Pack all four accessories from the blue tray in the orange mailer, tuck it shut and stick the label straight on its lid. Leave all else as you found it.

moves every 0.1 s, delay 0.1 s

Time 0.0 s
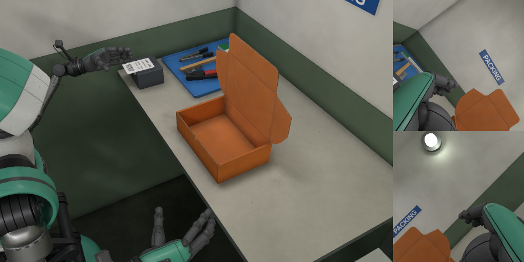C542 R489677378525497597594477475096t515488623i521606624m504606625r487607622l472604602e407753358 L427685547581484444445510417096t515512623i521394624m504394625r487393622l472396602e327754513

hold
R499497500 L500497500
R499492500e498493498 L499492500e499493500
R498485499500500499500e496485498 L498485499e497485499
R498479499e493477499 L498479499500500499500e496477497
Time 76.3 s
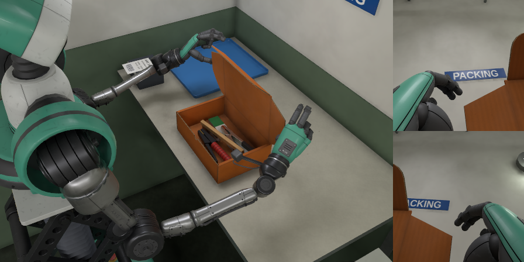C542 R565678457540517590538407500065t511507624i524587626m506588625r490540566l478539560e463705383 L515680550597517483478593469065t510493624i523413625m506413625r490460566l479461560e397704505

R476501500501504500500t505499500e474509498 L486502479499496499500t507501501
R474501503501505500500t508498501 L488501476499494499500t509501501
R474500507501506500500t509498501 L492500474499494499500t510501501
R476500510501506500500t509497501 L496499474499494499500t509502500
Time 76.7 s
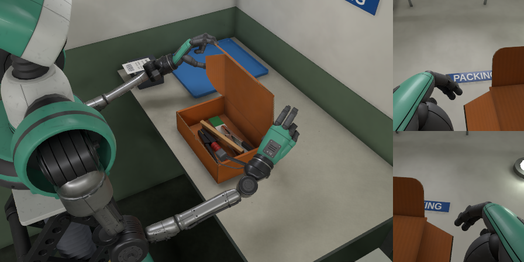C542 R555679456545517588538407499065t512507624i524587626m506588625r490540566l478539560e453708380 L509680542598517488480593468065t513493625i523413625m506413625r490460566l479461560e390708499

R481499513502503501500 L500499477498497500500
R486500513502498503500t505499500 L503500481496502501500t505501500
R493500512503492506500 L505501487494508501500e494498512
R498501509503488509500t503500499 L506501492491513501500t504500500
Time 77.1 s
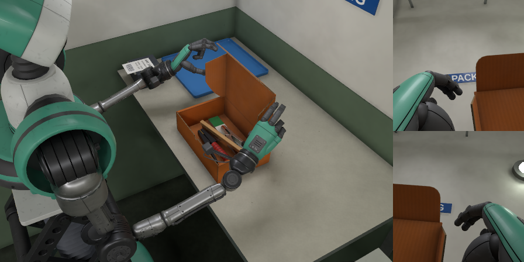C542 R549679460546517587540408497067t516506625i524587626m506588625r490540566l478539560e445710382 L509680534598517489480591465066t517494625i523413625m506413625r490460566l479461560e387709491

R502502507504485510500 L506502497489515502500t503500500
R503503506504484511500 L507503499488516503500
R504503505505486513500 L507503500487514504500
R504503505504489515500t502500500 L507503500486512505500t502500500
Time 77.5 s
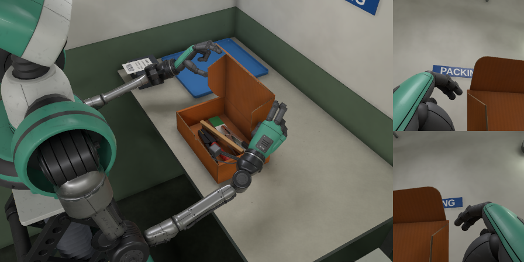C542 R549680463525517595552415502067t516505624i524587626m506588625r490540566l478539560e454707376 L512681532593517467470585457066t517494625i523413625m506413625r490460566l479461560e386707502

R505503505504491516500 L506503501485509506500
R505503505503492517500t502501501 L507503501484508507500
R505503506502491516500 L508503500485509508500t501500500
R505503507500488514500t502501501 L509503500488512508500
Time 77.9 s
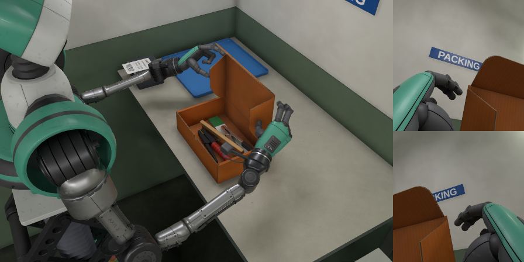C542 R550681466508516598570428506067t516506624i524587626m506588625r490540566l478539560e461704371 L514682532586516452456572445066t516494624i523413625m506413625r490460566l479461560e387704510

R505503507499485512500 L509503500492515508500
R505502507498484509500 L508504500494517507500
R503502507497483506500t501500500 L508503499497517506500t501501500e516480525
R502501507496482502500 L507502497501518505500
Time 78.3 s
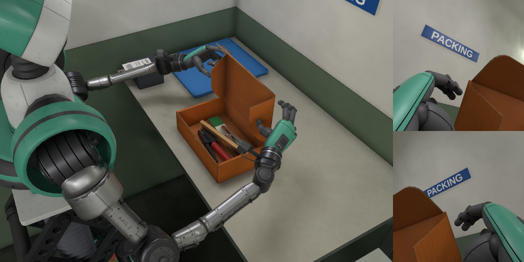C542 R551682469485517597576439522066t516507625i524587626m506588625r490540566l478539560e472698368 L517684531572517433439560449065t517493624i523413625m506413625r490460566l479461560e390697521

R500500507495482499500 L506500497504518504500t500501500
R499499507495483498500t500499500 L504500496505517503500t499501500
R499499505496487498500 L503499497504513502500
R499499503498491498500 L502499497503508501500t498501500
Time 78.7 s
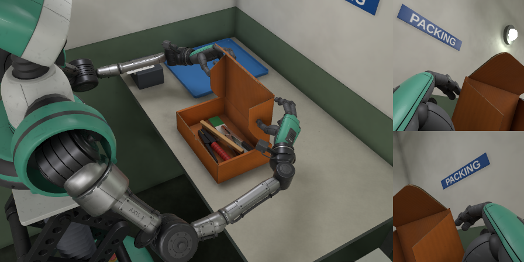C542 R550683471462523590568441544066t516507625i524587626m506588625r490540566l478539560e482691371 L519684529553523418426559469066t517494624i523413625m506413625r490460566l479461560e399690529

L501500498501504500500
Rt499499500
hold
Lt499500500
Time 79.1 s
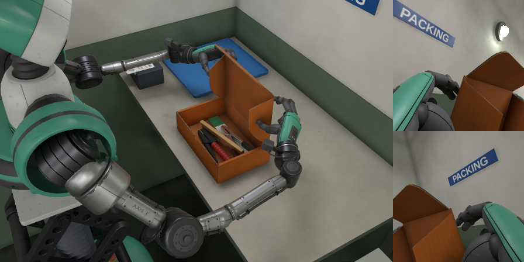C542 R550682471458525587564441548067t516506625i524587626m506588625r490540566l478539560e486689374 L519684529548525416424559474067t516495624i523413625m506413625r490460566l479461560e402687530

Rt500500499 Lt499499500
R498501500500500499500 L499500499501500499500
R494501498500500496500 L495500497503500498500
R488502495500499493500 L489501493506500496500
R482503492500499489500 L483503490509501493500t499500500
R477505490501499487500e487507483 L478504487511501492500
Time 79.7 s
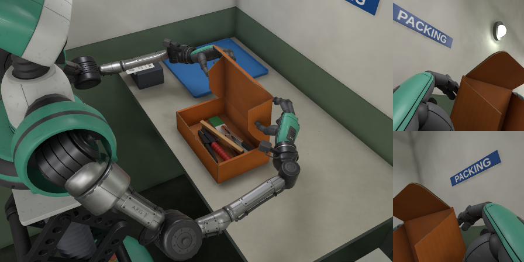C542 R548683470458527587561438549066t515506624i524587626m506588625r490540566l478539560e484690372 L517684528549527417425562476066t514494624i523413625m506413625r490460566l479461560e400688530

R474506489501499487500t500500501e485508481 L475505486510501492500
R473508488500499490500 L475506485508502494500
R474509488500499492500 L476508485507502495500t502499500i501501500
R475510489499498494500 L477510484506502497500e477504499
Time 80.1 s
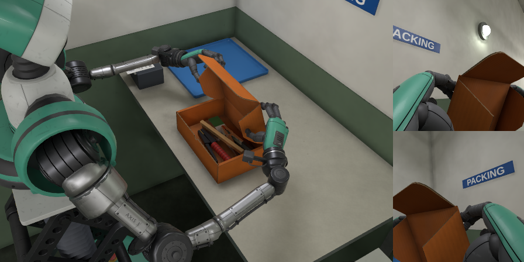C542 R540686467462533587550429549068t514505624i524588625m506588625r490540566l478539560e479693365 L509687524551533420431571485067t513494624i523412625m506413625r490460566l479461560e391692528

R476512490498497494500t502501500 L478513485506502498500
R476514491497497494500t502503500i500498500m500498500 L479515485506503499500t502499500i501502500
R476517491497496494500t502508500i500496500m500496500r500500498l501500498 L480517485507504500500t502499500
R478518490496496495500t501510500i500495500m500495499r500500497 L480517487506504501500t503499500
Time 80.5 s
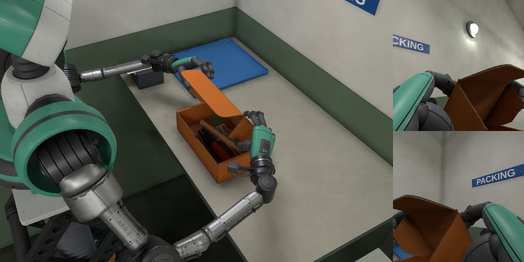C542 R529691462464539585542426552067t514506624i524588625m506587625r490540566l478539560e472695359 L499692518550539423434575495067t514494624i524411625m506413625r490460566l479461560e382693528

R482516489495497498500t501506500i500497500m500498499r500500497l501500497 L480516491505503503500i500503500
R486511487494497504500t501504500i500495500m500497500r500500497 L481512496501503507500
R491506486492498510500r500500497l500500498e501488480 L483506501497502512500
R495501487491499513500t501501500l500501498e505484479 L487501504494501515500t501499501
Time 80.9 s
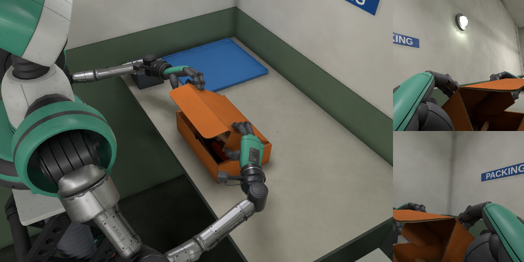C542 R522698457461545580538428559058t514512624i523586625m506585625r490540563l479539557e469695353 L491699514545546423430572502066t515494624i524413625m506413625r490460566l479461560e376693528

R497497490490500515500t501499500i500498500r500501499l500501499 L491497503493500517500i500500501
R498495493489500516500t500495500i500502500m501500500r500500502l500499503 L494494501493500518500t499500500i500499500
R498493496488501516500t500493500i500504500m500502500 L496492500493499519500
R498492498488501516500m500502500 L497492499493499519500i500499500e495477519
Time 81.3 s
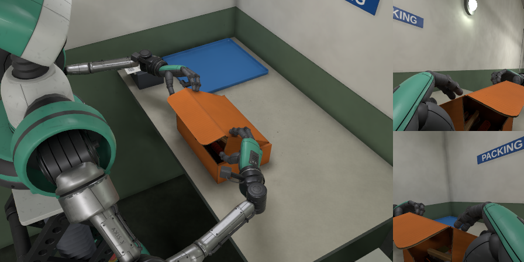C542 R520697453451547573549446568058t515512624i523583625m506586626r490541561l479540556e471688346 L487698515533547419416554497065t516493625i524414626m506412625r490460566l479461560e371687533

R498491499489501516500r500500502l500500502 L498492499493499519500t499501500
R498491499489501516500m500500499r500500502 L498492499494499518500
R498492499488501516500r500500502 L498492499494499518500m500501500
R498492499488501516500m500499500 L497492498494499518500
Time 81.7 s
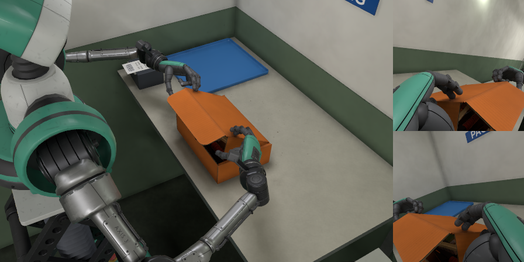C542 R519695452443547567559466573066t515507624i523587625m506588626r490540564l478539559e476680341 L486695514523547415406533492066t515494624i524413626m506412625r490460566l479461560e370678540

R497492499489501515500r500500501 L497492497494498518500m500502500
R495493501490504513500 L498494495494496516500
R493494504492507511500 L500495491495493513500m499503500
R491496508495511508500m500498500e501482488 L501496488497489509500m499503500
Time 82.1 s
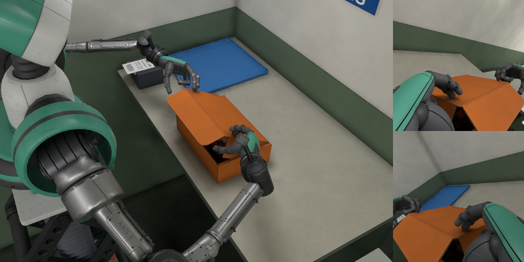C542 R517691452434543561566494575067t515506624i523587625m506589625r490540566l478539560e480673339 L485692513514543411401506487067t515494625i524413626m507411625r490460566l479461560e370671544

R490498511497514504500m500499500 L502497484498486505500m499503500
R490498510498514501500 L502499485499486502500m499503500
R492499508499511500500 L502500488500490501500
R495499505500507500500 L501500493500494501500
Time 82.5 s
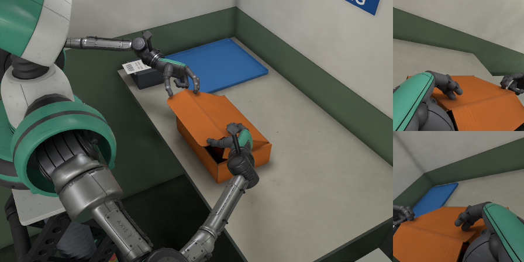C542 R513690456442542569577503563066t515506624i523587625m506587625r490540566l478539560e480666334 L486691508526542413404497471066t515494625i524413626m506413625r490460566l479461560e366666546

L501499496
Lm500502500
L500500499500500500500
L500500500
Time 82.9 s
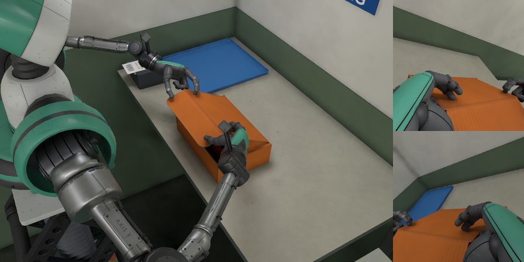C542 R512690458446542573581503558066t515506624i523587625m506587625r490540566l478539560e480664333 L486691506530542414406497465066t515494625i524413626m506413625r490460566l479461560e365664547

hold
R500500501501500498500 L501501500501500498500
R501502501502500496500 L502502501502500495500m500501500
R502504502505500492500 L503504501504500492500
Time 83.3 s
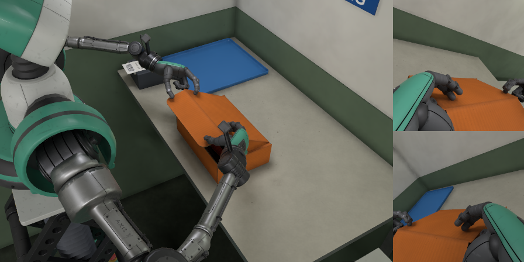C542 R512690458447542573581501558066t515506624i523587625m506587625r490540566l478539560e480664333 L487691506531542415406499465066t515494625i524413626m506414625r490460566l479461560e365664546

R502506503506499489500 L504506502506500489500
R502508504507499487500 L505507502507500486500m500499500
R504509504507500486500m500501500 L506509503507500486500e500523488
R507510505507500488500t499501500 L509510505506500488500m500498500
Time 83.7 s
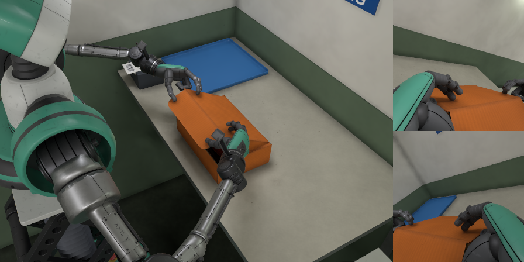C542 R514692459453544576580484559067t516505624i523587625m506587625r490540566l478539560e478670334 L489693507538544418407516466066t516495625i524413626m506414625r490460566l479461560e364670544

R509511506505500490500 L511510506505500490500t499498500m500499500
R510512507504500493500t498502500 L512511506504500493500
R511513507503500495500t498503500 L512512506503500495500t498496500
R508513506503500495500t498504500 L510512505503500495500
